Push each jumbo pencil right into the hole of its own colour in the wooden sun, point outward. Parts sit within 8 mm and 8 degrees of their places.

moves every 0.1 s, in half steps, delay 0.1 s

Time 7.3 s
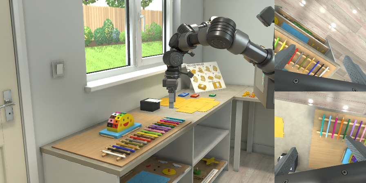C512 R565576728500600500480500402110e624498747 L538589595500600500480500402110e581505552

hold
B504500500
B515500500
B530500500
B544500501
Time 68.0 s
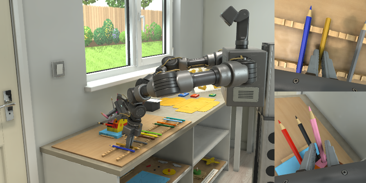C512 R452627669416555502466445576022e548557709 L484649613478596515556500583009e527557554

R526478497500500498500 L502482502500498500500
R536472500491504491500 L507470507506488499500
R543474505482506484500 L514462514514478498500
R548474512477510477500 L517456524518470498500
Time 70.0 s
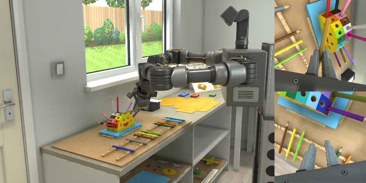C512 R511622695478596482499519598022e560548758 L493612663471583548463444574009e523552570

R574526547492522465500e527482541 L494476583524470485500
R572528545492522465500e524474533 L492480582524472483500e497508555
R570526546494522465500e524484533 L492482580526472483500
R568528544496522464500e522510530 L489484576526472483500
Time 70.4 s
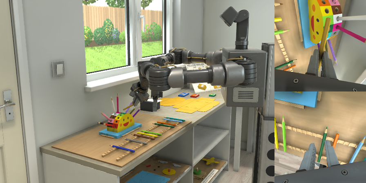C512 R526627705497597478518522596022e566546766 L492608680470578555443439555009e522555581

R566530542498520464500e517508522 L487490572526472481500
R561530539500520464500e512504513 L484494568526472481500
R555526535502520466500 L482496565526474481500
R553526534502520466500e507510505 L479500559526474479500
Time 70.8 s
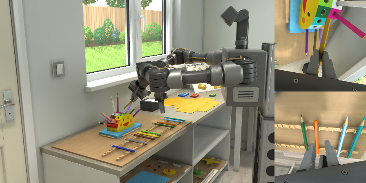C512 R539633713517595474537518591022e569547771 L490606695468572562426440532009e523558591

R550526532504520465500e500506500 L476504553526476479500
R542524527504518465500e491506491 L476508547526476479500
R532520518504516471500e491510489 L475514539526476479500
R519512510504510481500 L473516530524478479500
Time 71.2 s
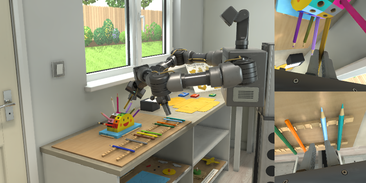C512 R549638720536589473552505585022e570549771 L485606706468565568415449509009e525565599

L474518521522482481500
L483516510513490488500
L490514499
L495512493
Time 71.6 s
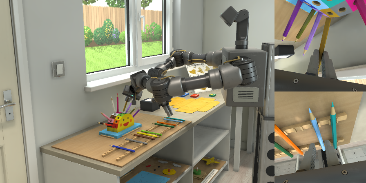C512 R551640721542587472556500583022e569550770 L480610711467560573409460491009e527571602

L497514490
L497512492500500500500
L497510494
hold
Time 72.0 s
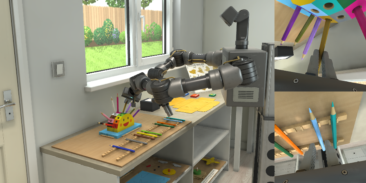C512 R551640721542587472556500583022e569550770 L479612709467560573409460491009e527573601

hold
hold
R502514498 L497510494
R506526497 L495518491
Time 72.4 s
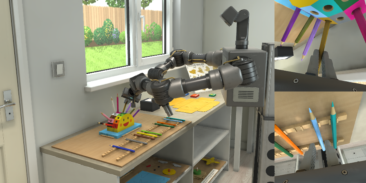C512 R551640721542587472556500583022e569550770 L479613709467559573409460491009e527573601

R506532497 L490528485
R504528498 L488532481
R504524498 L488530481
R504520498 L490526485
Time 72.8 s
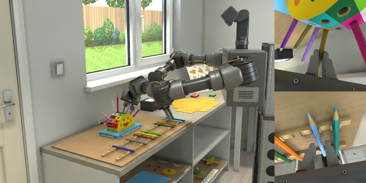C512 R552646720542587472556500583022e568554769 L478617707467559573409460491009e527575599

R502516498 L495518491
R502512498 L497512492
hold
L498508496
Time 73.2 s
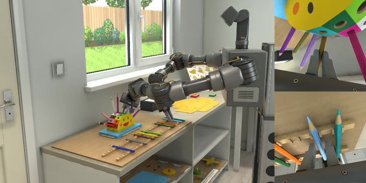C512 R553649720542587472556500583022e568556769 L477619705467559573409460491009e528577598

hold
R498500500500498500478 L498508496498500498513
hold
hold
hold
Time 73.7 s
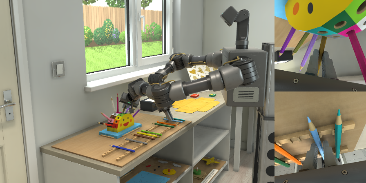C512 R553649720542587473555500583010e568556769 L477620705467560573409460491017e528577598

hold
hold
hold
hold
